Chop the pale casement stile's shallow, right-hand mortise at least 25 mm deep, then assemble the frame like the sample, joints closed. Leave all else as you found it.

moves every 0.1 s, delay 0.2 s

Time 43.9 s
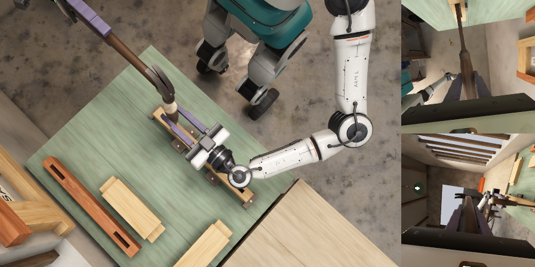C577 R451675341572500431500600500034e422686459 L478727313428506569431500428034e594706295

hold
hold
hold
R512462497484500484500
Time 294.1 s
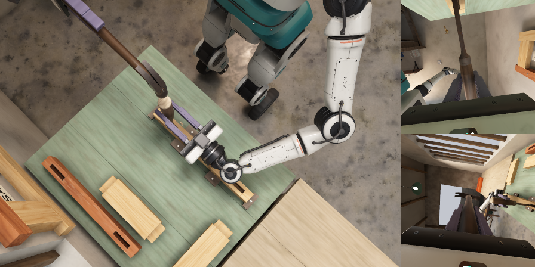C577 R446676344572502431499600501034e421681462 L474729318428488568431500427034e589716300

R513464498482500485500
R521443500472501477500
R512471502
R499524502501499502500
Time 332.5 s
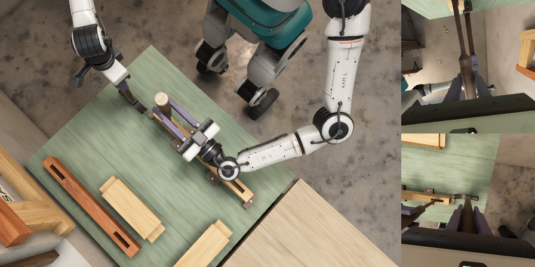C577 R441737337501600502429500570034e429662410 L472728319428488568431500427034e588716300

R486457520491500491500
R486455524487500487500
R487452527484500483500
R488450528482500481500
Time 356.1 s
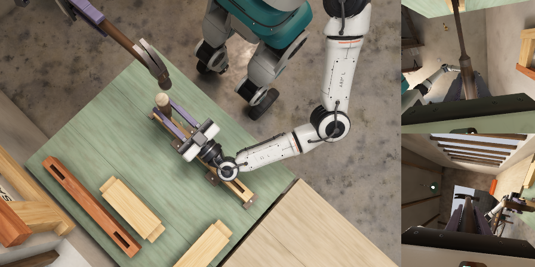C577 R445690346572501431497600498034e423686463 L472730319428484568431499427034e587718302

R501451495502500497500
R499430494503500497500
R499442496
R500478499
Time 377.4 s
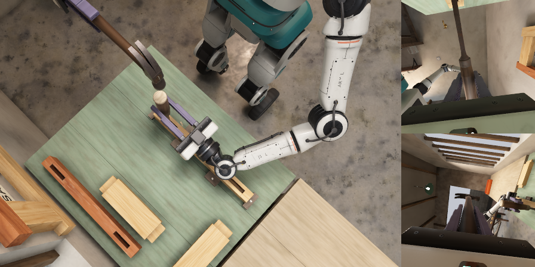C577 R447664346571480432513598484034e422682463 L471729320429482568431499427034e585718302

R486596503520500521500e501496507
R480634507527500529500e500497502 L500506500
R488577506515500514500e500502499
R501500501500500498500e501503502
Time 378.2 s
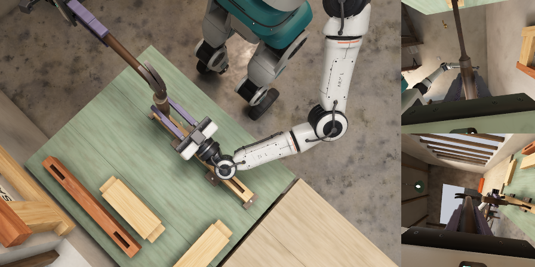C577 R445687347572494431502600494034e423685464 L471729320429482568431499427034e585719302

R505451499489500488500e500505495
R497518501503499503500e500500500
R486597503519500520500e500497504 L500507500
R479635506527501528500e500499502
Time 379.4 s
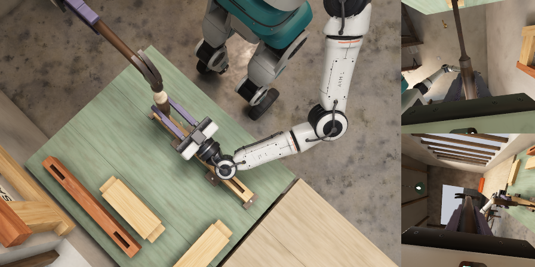C577 R444674347572500431500600500034e422679464 L471729321429481568431499427034e585719302

hold
hold
R512464499482500484500
R521440500471500474500 L501506500
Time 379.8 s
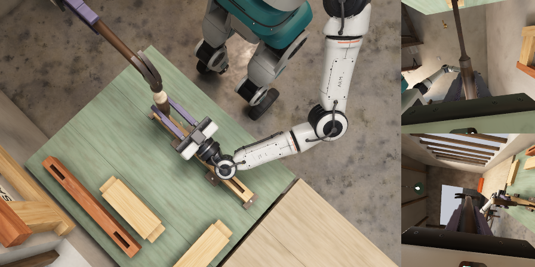C577 R443674347572501431499600500034e422678464 L471729321429482568431499427034e585719302

R512469502
R498525502502500502500
R486595502520500521500
R480634506528500528500
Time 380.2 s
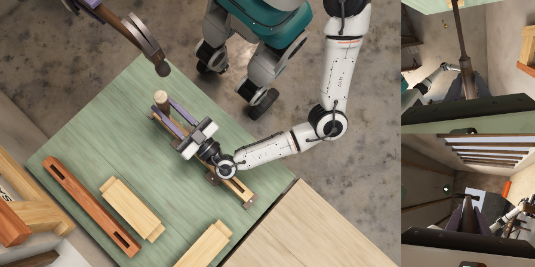C577 R449663347569470434520595477034e423686463 L471729321429481568431499427034e585719302

R489577505515500514500
R501500500500501498500
R507466496496501494500
R509446496492500491500
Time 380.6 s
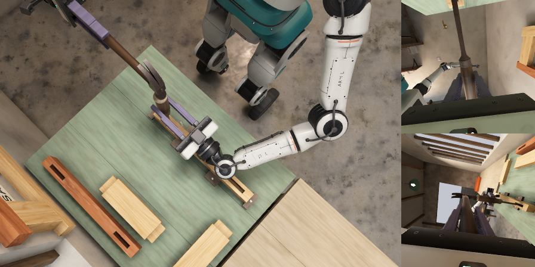C577 R444695349573499431498600497036e423687464 L471729321429482568431499427034e585719302

R512414497484500484500e498492499
R512407497481500480500e498496495
R505451499489500489500e499501495
R497518501502499503500e500501499
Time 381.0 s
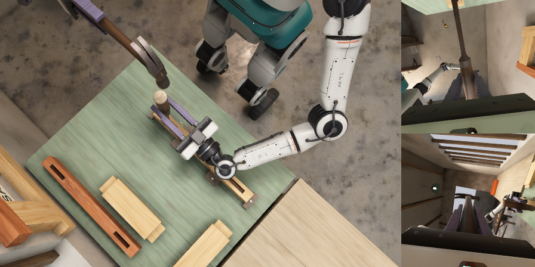C577 R449662347569470433519596478034e423685464 L471729321429482568431499427034e585719302

R485597502519500520500e501498505 L500507500
R480636505527501528500e500499501
R488578505515500514500e500502499
R500498500501500498500e500500500 L501507499
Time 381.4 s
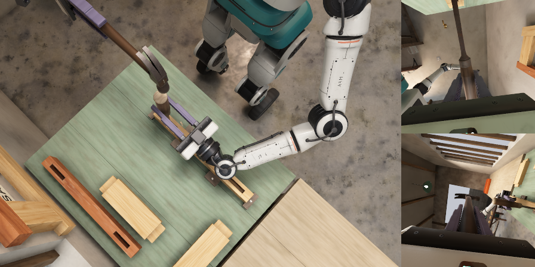C577 R445689348572500431498600498034e423684464 L471729321429482568431499427034e585719302

R502452495501501497500e498486503
R500428494502500497500e496477500
R499442498e497483498
R499478500e499495499
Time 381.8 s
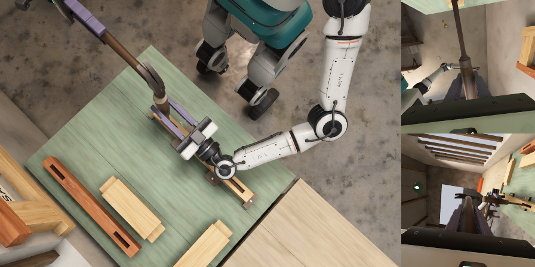C577 R444683347572498431501600499034e422684464 L471729320429481568431500427034e585719302

R499496499498500498500e500501500 L500506500
R500495499e500505498
Re500504498
hold
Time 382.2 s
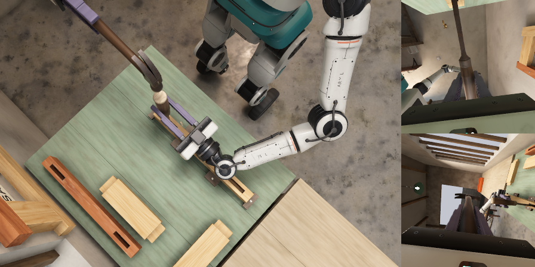C577 R443674347572501431500600501034e422678464 L471729321429482568431499427034e585719302

hold
R512465499482500484500
R520441499471501474500
R511469501
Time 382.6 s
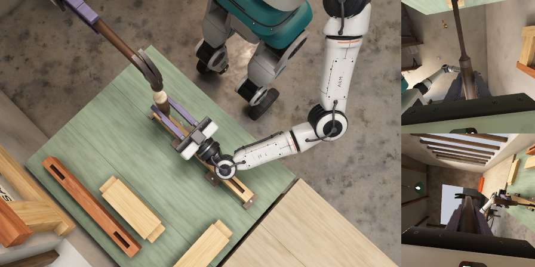C577 R444673347572497431502600498034e422678464 L471729321429482568431499427034e585719302

R498525501502500502500
R487595502520500521500
R481634506528500528500
R488577505515500514500
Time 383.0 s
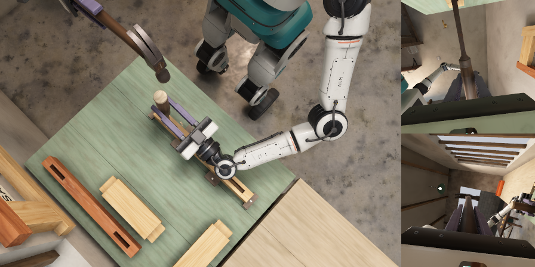C577 R448671347571481432512598484034e423686464 L471729321429482568431499427034e585719302

R501501500502500501500
R507466497499501497500
R509447497494500492500 L501506498
R511414497484500485500e499497499
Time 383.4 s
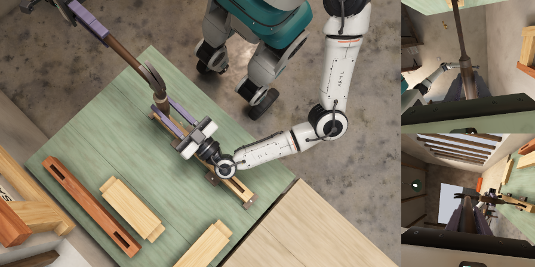C577 R444692348572499431499600497034e423687464 L471729321429482568431499427034e585718302

R512406497480500480500e499501495
R506451499489499488500
R497519501503499503500
R485597501520501520500 L500505500
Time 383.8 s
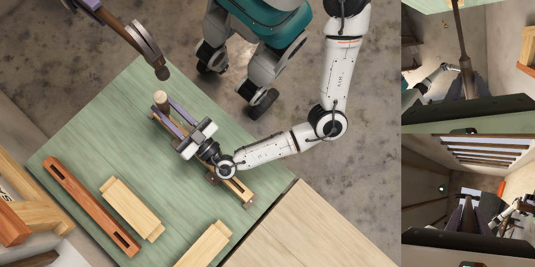C577 R449659347569470434519595477034e423685464 L471729321429481568431499427034e585719302

R479636505527501528500
R488578505514500514500 L501506499
R500501500501500499500e500498501
R502452495502501498500e497481503
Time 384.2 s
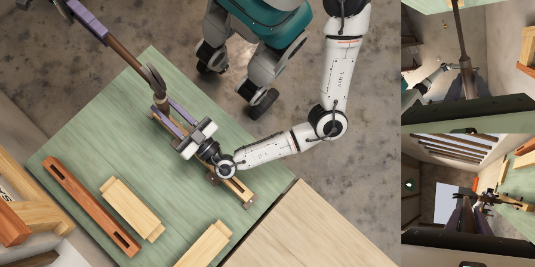C577 R443695349573504431494600500041e423685464 L471729321429482568431499427034e585719302

R500431495503500498500e495475499
R500442498 L501506500
R500478500
hold
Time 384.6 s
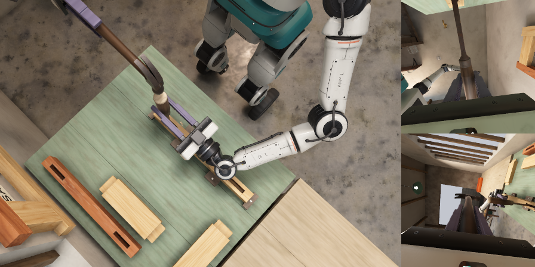C577 R444676347572501431499600501034e422681464 L471729320429481568431499427034e585719302

hold
R512463497481500483500
R520439496470500472500 L501505500
R510468499481500482500
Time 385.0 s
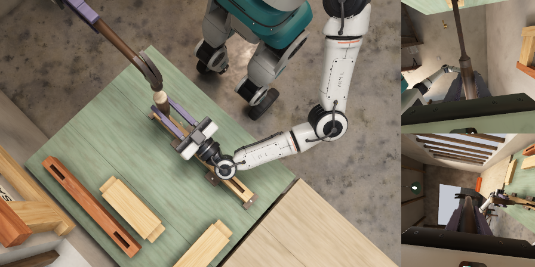C577 R444673347572500431499600500034e422678464 L471729321429482568431499427034e585719302

R498525501502500502500
R486595503520501521500e500492507
R480635506527501528500e499493502 L500506500
R488577505514500513500e500501499
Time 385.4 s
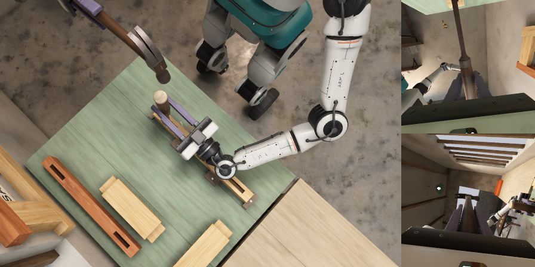C577 R447671347571483432510598486034e423686463 L471729321429482568431499427034e585719302

R502501500500500498500e501502502
R508466496497500495500e500495504
R510446496493500492500e499495501
R512415496484500485500e499499497
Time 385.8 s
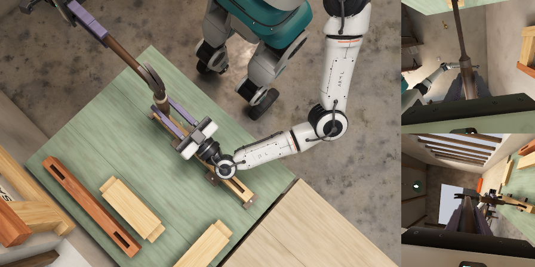C577 R444692348572498430500600496034e423686464 L471729321429482568431499427034e585718302

R512407497480500480500e499503493 L501505500
R506451499489499488500e500504496
R497518501503499502500e500502499
R486597502519500520500e500497503
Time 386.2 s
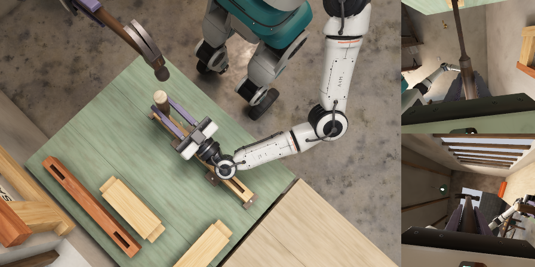C577 R449659346568469434520595476034e423685464 L471729321429482568431499427034e585719302

R479635506527501529500e500499501 L500506500
R488578505515500514500e501502501
R500499501501500498500e500499501
R502452496501501497500e498485504
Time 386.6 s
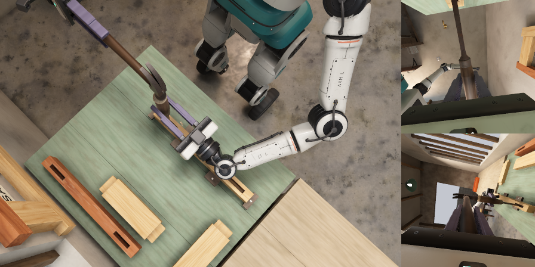C577 R443695348572503431495600499039e422684464 L471729321429482568431499427034e585718302

R500429495502500497500e496478500
R500442498e497484498 L502505500
R500479500499500498500e499495499
Re500501500
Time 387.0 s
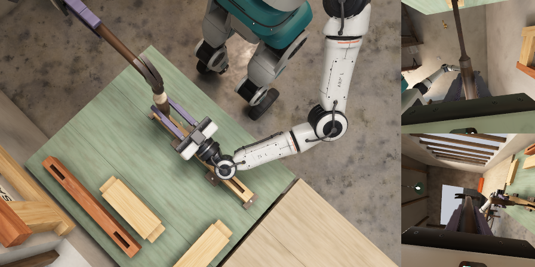C577 R444674347573500431500600500034e422679463 L471729321429482568431499427034e585719302

hold
R503491499494500495500
R512464498482500484500
R518443498472500475500
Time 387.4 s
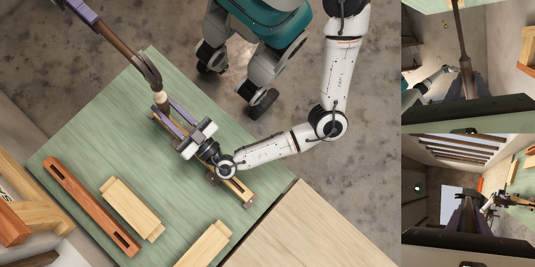C577 R444674347572501431500600501034e422679464 L471729321429482568431499427034e585719302

R510471500483500485500
R498525501502500503500
R486595503520500521500
R480635507527500528500
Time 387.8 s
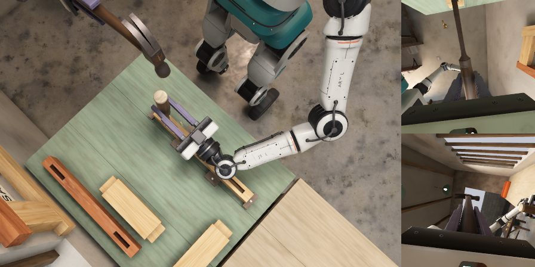C577 R449662346569471434519596478034e423686463 L471729321429481568431499427034e585719302

R489577505514500513500
R502500500500500497500
R508465497497500495500
R510445496493500492500e498487503
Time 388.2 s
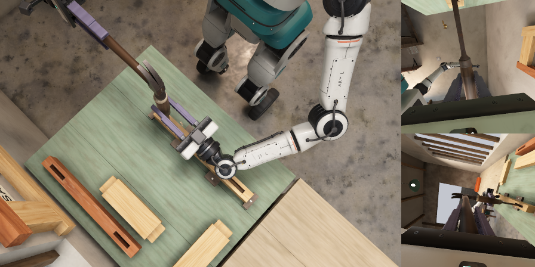C577 R443695348572499431498600497036e423687464 L471729321429482568431499427034e585719302

R512414496483500484500e498492498 L501506500
R512408497480500480500e500503496
R505451499489500489500e500505496
R496517501503499503500e500500500
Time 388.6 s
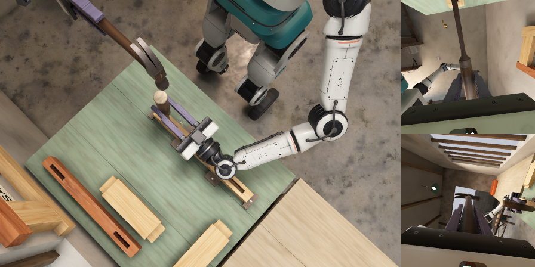C577 R448667347570475433516597481034e423685464 L471729321429482568431499427034e585719302

R486597502519500519500e500497503
R480636506527501528500e500498502
R488578505515500514500e501503501
R499498500502500500500e501501502
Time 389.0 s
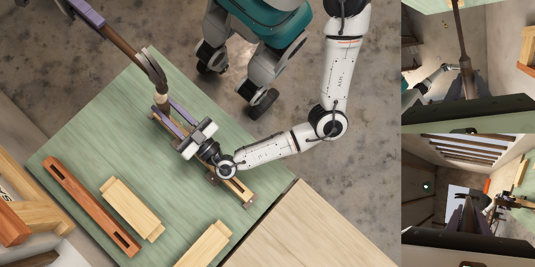C577 R445689347572500431498600498034e422684464 L471729321429482568431499427034e585719302

R502452496503501499500
R500429496503501498500
R500442498
R500479500
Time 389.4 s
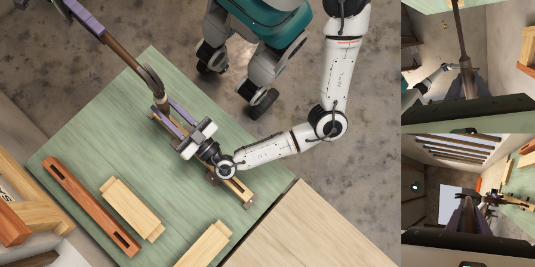C577 R444679347572501431499600500034e422681464 L471729320429481568431499427034e585719302

hold
R499496499496499496500
R500496499495499495500
hold
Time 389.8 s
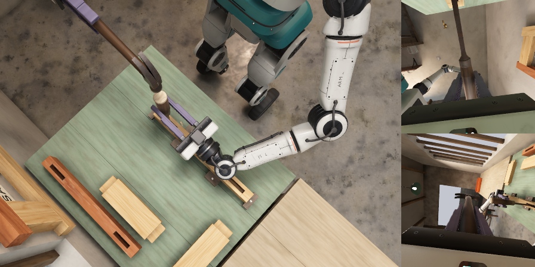C577 R443674347572502431498600502034e422679464 L471729321429482568431499427034e585719302

hold
R512465499482500484500
R521441499470501474500
R512469501
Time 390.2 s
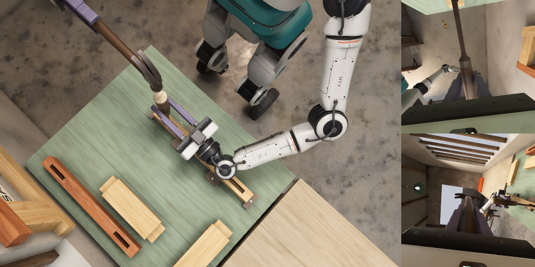C577 R446669347572489431507599491034e422682464 L471729321429482568431499427034e585719302

R498525502502500502500
R486595502520500521500e499489506
R480634505528500528500e498490501
R488577505515500514500e500499500
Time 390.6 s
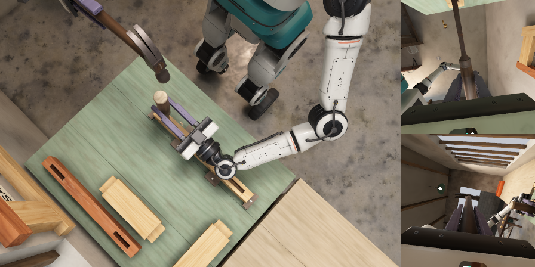C577 R447671347571481432511598484034e423687464 L471729321429482568431499427034e585719302

R501500501500500498500e501503502
R507466497497501495500e500495505
R510446496493500491500e500495504
R512414497484500484500e500499500
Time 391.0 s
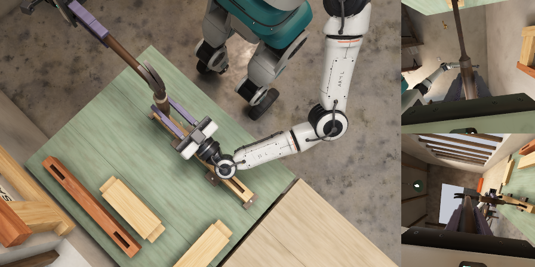C577 R444691348572496431502600495034e423686465 L471729321429482568431499427034e585719302

R512407498480500480500e500505495
R505451499489499489500e500504496
R497518500503499503500e500501500
R485597501519500520500e500497503
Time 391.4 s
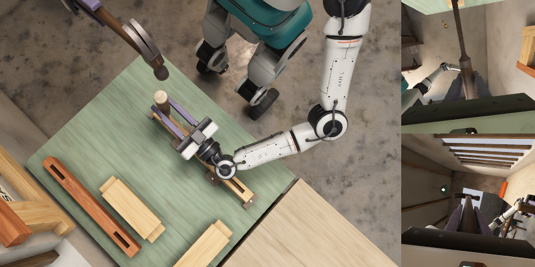C577 R449660347568468434521595475034e423686464 L471729321429481568431499427034e585719302

R480636505527500528500e500499500
R488578505515500514500e501503500
R500498500501501498500e501501503
R502452496501501497500e498486504
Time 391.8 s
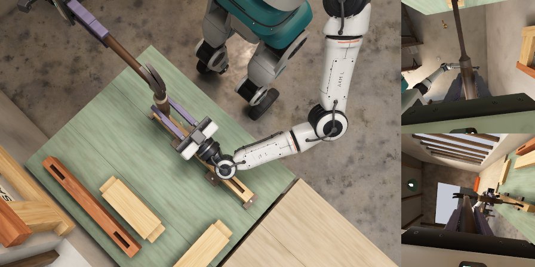C577 R443696349573501431497600498039e423686464 L471729321429482568431499427034e585718302

R500428495502500498500e495476499
R500442498e496481497
R500479499499500498500e499494499
R499495499e500501499
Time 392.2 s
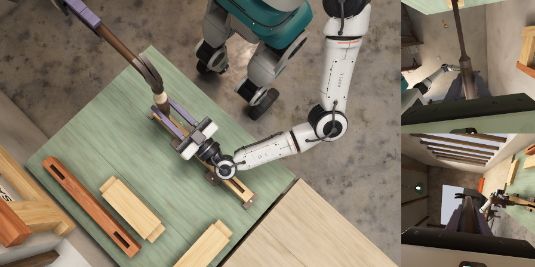C577 R444676347572499431500600499034e422681464 L471729321429481568431499427034e585719302

Re500504498 L500505500
hold
L501506500
R502492500494500495500
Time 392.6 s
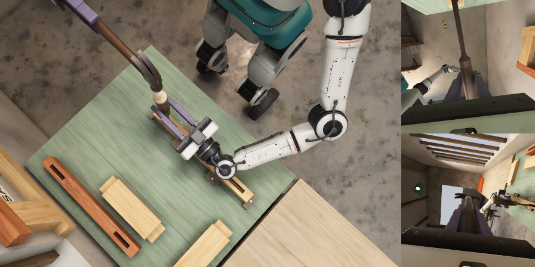C577 R444674347572501431500600501034e422679464 L471729321429482568431499427034e585718302

R512465499482500485500
R519444499473500476500
R512471501
R499524502502500502500
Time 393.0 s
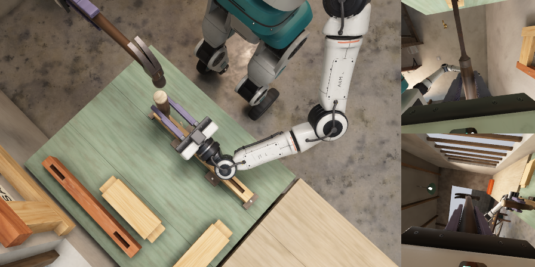C577 R447664347571479432513598484034e422682464 L471729321429482568431499427034e585718302

R486595503520500521500
R480635505527500528500
R488578504514500514500
R501500500500500498500
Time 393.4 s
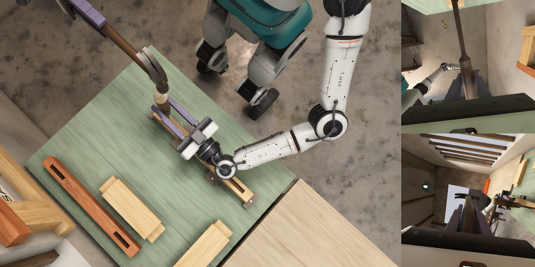C577 R445689348572500431498600498034e423685465 L471729321429482568431499427034e585719302

R508465497497501495500
R510446496493500491500e498489503
R512415497484500484500e498492499
R511407497480500480500e499501495 L501505500
